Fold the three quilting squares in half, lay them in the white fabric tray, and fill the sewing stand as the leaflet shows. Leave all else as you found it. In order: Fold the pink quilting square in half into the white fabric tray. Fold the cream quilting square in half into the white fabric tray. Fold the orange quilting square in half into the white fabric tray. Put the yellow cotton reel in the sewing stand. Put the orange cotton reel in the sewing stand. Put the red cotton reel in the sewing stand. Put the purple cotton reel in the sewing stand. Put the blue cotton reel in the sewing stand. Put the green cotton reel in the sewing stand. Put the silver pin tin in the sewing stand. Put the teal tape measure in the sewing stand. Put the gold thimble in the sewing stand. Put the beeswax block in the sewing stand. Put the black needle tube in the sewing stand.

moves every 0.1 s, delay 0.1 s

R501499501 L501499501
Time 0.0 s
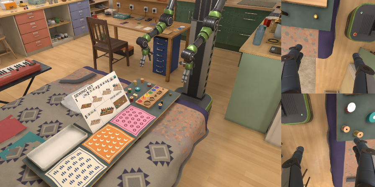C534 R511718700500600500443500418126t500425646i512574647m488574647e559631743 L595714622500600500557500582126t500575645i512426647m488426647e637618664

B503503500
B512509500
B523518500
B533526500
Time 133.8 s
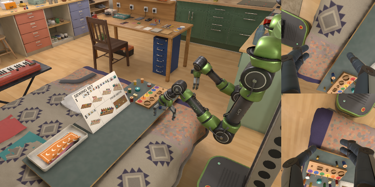C534 R605716595499600500484500401061t500460646i512539647m488539647e669704544 L537715505499600500403499525100t500559646i512442646m488442646e614705454

B494436500
B494439500
B494442500
B495445500
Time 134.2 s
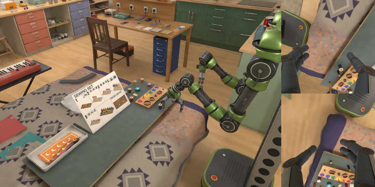C534 R621716616500600500484500401061t500460646i512539647m488539647e687704566 L553716526499600501403499525100t500559646i512442646m488442646e631705475

B495449500
B496453500
B496457500
B497461500
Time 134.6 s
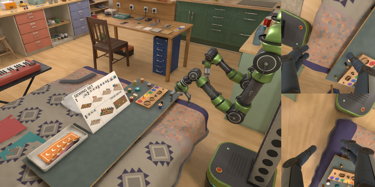C534 R635716633500600500484500401061t500460646i512539647m488539647e701704583 L567716543499600500403499525100t500559646i512442646m488442646e646705492

B496467500
B497471500
B498475500
B499479500
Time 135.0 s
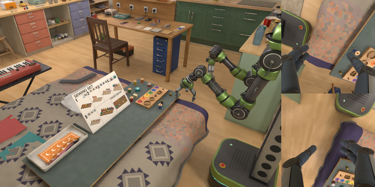C534 R645715643500600500484500401061t500460646i512539647m488539647e710703595 L577716553499600501403499525100t500559646i512442646m488442646e654705504

B499484500
B499489500
hold
hold
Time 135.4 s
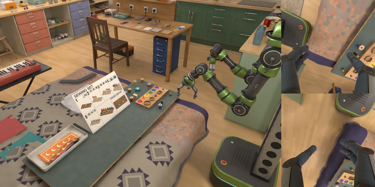C534 R649716650500600500484500401061t500460646i512539647m488539647e714703601 L582716560499600500403499525100t500559646i512442646m488442646e659704510

hold
hold
hold
hold
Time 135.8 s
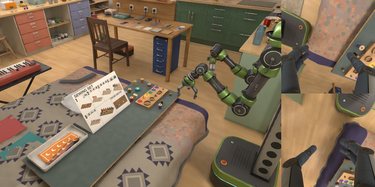C534 R649716649500600500484500401061t500460646i512539647m488539647e714703601 L581717560500600501403499525100t500559646i512442646m488442646e659704510

hold
B500497504
B500493510
B500488518
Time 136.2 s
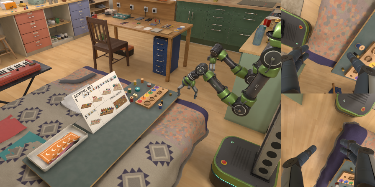C534 R649716650500600500484500401061t500460646i512539647m488539647e714703601 L582717559499600501403499525100t500559646i512442646m488442646e659704511

B500483524
B501478531
B501473537
B501469544
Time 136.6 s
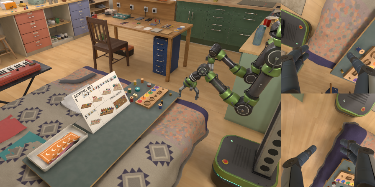C534 R645716650500600500491500400061t500460646i512539647m488539647e714703606 L584717555499600501402499518100t500559646i512442646m488442646e664704512

B501465550
B502461556
B503458561
B503454565
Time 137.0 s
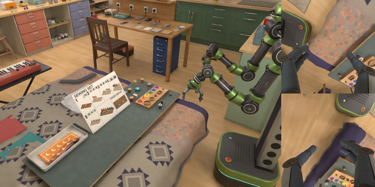C534 R637716650500600500505500400061t500460646i512539647m488539647e711703617 L590717548499600501400499504100t500559646i512442646m488442646e676704517

B503451569
B503448574
B504446578
B504444580
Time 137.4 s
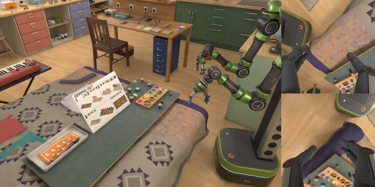C534 R624716649500600500525500403061t500460646i512539647m488539647e704703631 L599717539499600500401499484100t500559646i512442646m488442646e690704526

B505443582
B505441584
B505440586
B505440587
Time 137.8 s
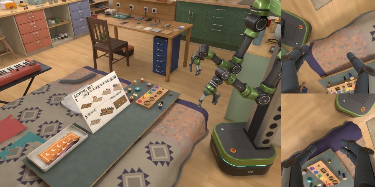C534 R611716644500600500548500412061t500460646i512539647m488539647e692703646 L613717531499600500408499460100t500559646i512442646m488442646e704704540

B505440586
B504440586
B504441585
B504442583
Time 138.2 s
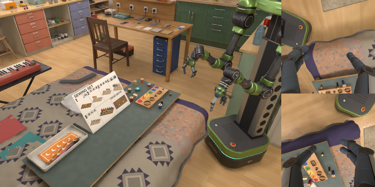C534 R598716636500600500569500427061t500460646i512539647m488539647e676703658 L629717527499600500421499438100t500559646i512442646m488442646e714704559

B504443581
B504445578
B504447575
B504450571
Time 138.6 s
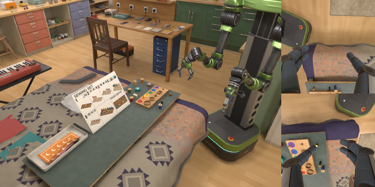C534 R589716625500600500584500446061t500460646i512539647m488539647e659703665 L644717527499600500439499421100t500559646i512442646m488442646e720704578

B503453568
B503457563
B502460557
B502464551
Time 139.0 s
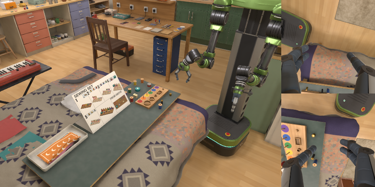C534 R582716614500600500593500464061t500460646i512539647m488539647e644703668 L657717530499600500456499410100t500559646i512442646m488442646e721704595

B501468546
B501472540
B500477534
B500482527
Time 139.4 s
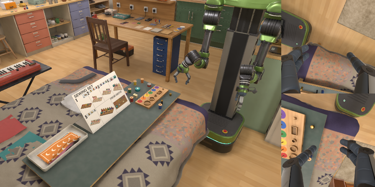C534 R580716606500600500597500477061t500460646i512539647m488539647e633703668 L665717533499600499469499405100t500559646i512442646m488442646e719704607

B500486520
B501491513
B500495506
B500495501
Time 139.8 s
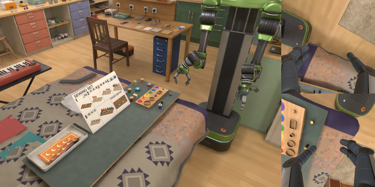C534 R579716603500600500599500484061t500460646i512539647m488539647e628703667 L669716535499600499475499403100t500559646i512442646m488442646e718704612

B500488499
B501477500
B501465500
B502455500
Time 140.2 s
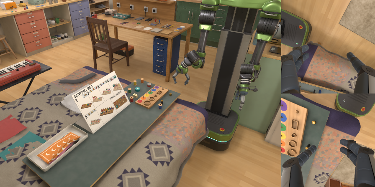C534 R576716604500600500599500484061t500460646i512539647m488539647e624703670 L666717537499600500475499403100t500559646i512442646m488442646e714704614

B502447500
B502441500
B502436500
B502433500
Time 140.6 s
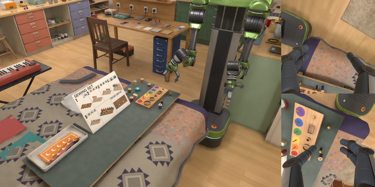C534 R557716616500600500599500484061t500460646i512539647m488539647e606703682 L647717549499600499475499403100t500559646i512442646m488442646e696704626

B502431500
B502432500
B503434500
B502437500
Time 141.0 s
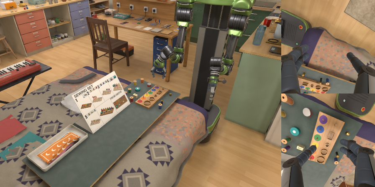C534 R532716632500600500599500484061t500460646i512539647m488539647e581703697 L622717564499600499475499403100t500559646i512442646m488442646e672704642

B502443500
B502450500
B502459500
B501468500
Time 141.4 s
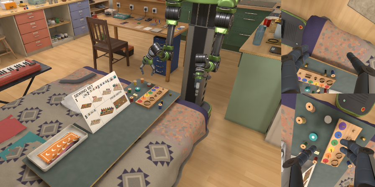C534 R511716646500600500599499484061t500460646i512539647m488539647e560703710 L601716578500600499475499403100t500559646i512442646m488442646e651704655

B500479500
B500490500
hold
hold
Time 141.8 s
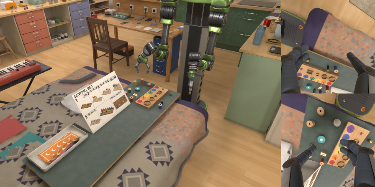C534 R503716651501600500599499484061t500460646i512539647m488539647e552703716 L593716583500600499475499403100t500559646i512442646m488442646e642705660

hold
hold
hold
R497501504t500505500i500495500m500495500
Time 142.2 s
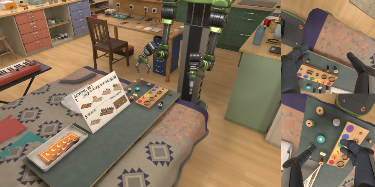C534 R504716650500600500599500484061t500460646i512539647m488539647e552703716 L594717582499600500475499403100t500559646i512442646m488442646e643704660

R494503507500501500500
R489506511t500505500i500495500m500495500
R485508515500502500500t500505500i500495500m500495500
R481512519500503500500t500503500i500498500m500498500
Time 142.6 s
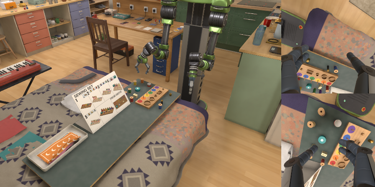C534 R502717652500600500599500483053t500465646i512535647m488534647e552704717 L593717583499600499475499403100t500559646i512442646m488442646e642704660

R479516522500503500500t500511498i500491499m500492499
R478520522500503500500t500504499i500497499m500497499
R478522522500503500500t500510497i500491498m500492498
R480524520t500496501i500501500m500501501
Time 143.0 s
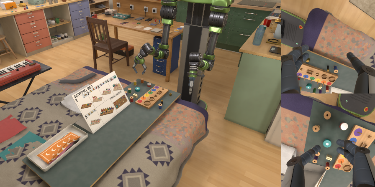C534 R495722658501600500598499480039t500473645i512529646m488529646e552704721 L593717583499600499475499403100t500559646i512442646m488442646e642704660

R482525519500502501500
R483526517500502501500i500504501
R485528517500503501500m500502500
R486530515
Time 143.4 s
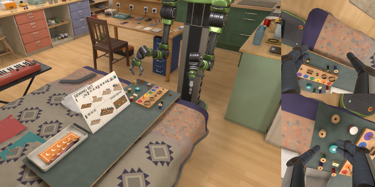C534 R489730664501600500597499478042t500470645i512529646m488529647e554705725 L593717583499600499475499403100t500559646i512442646m488442646e642704660

R488533513
R492535509500501500500
R496535506
R499532503
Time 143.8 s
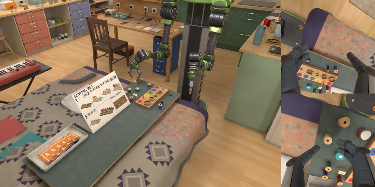C534 R484741669501600500597500475044t500469646i512530647m488530646e555706729 L593717583499600499475499403100t500559646i512442646m488442646e642704660

R500529502
R500523501
R500517501
hold
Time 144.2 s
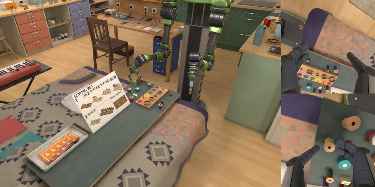C534 R484751669501600500597499475044t500469646i512530647m488530646e556706730 L593717583499600499475499403100t500559646i512442646m488442646e642704660

R501504501
R501501500
hold
hold
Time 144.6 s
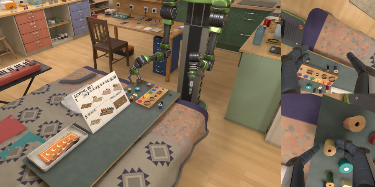C534 R484753669500600500597500475044t500469646i512530647m488530646e557706731 L593717583499600499475499403100t500559646i512442646m488442646e642704660

hold
hold
hold
R501498500
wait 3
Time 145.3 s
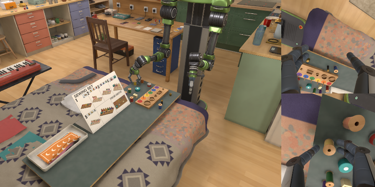C534 R484753669500600500597500475044t500469646i512530647m488530646e557706730 L593717583499600499475499403100t500559646i512442646m488442646e642704660

Rt500504500i500496500m500496500
Rt500505500i500495500m500495500
Rt500505500i500495500
Rt500505500i500495500m500495500
Rt500505500i500495500m500495500
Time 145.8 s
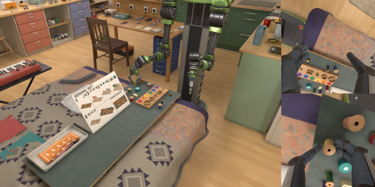C534 R484753669500600500597500475034t500474646i512525647m488526646e557706730 L593717583499600499475499403100t500559646i512442646m488442646e642704660

Rt500505500i500495500m500495500
Rt500505500i500495500m500495500
Rt500505500i500495500m500495500
Rt500501500i500499500m500499500
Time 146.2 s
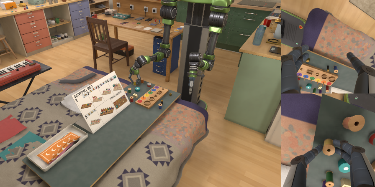C534 R484753669500600500597500475024t500479646i512520647m488521647e557706730 L593717583499600499475499403100t500559646i512442646m488442646e642704660

Rt500506498i500496499m500496499
Rt500512495i500492497m500492497
Rt500517493i500488496m500488496
Rt500515494
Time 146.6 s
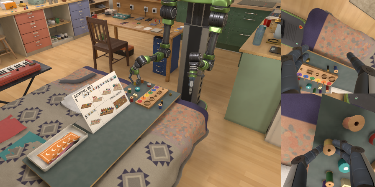C534 R484753669500600500597500475021t500481645i512519647m488520647e557706730 L593717583499600499475499403100t500559646i512442646m488442646e642704660

Ri500487495m500487495
hold
hold
R500494500
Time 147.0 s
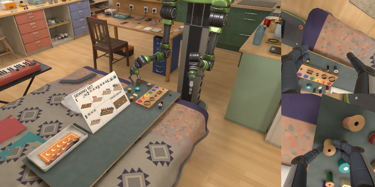C534 R484753669500600500597500475020t500482644i512519646m488519646e557706730 L593717583499600499475499403100t500559646i512442646m488442646e642704660

R500487500
R501479499
R503474498
R505473493
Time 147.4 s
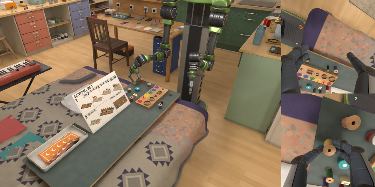C534 R484749669500600500597500475020t500482644i512519646m488519646e556706730 L593717583499600499475499403100t500559646i512442646m488442646e642704660

R508474487
R512476478
R517479470
R521481461
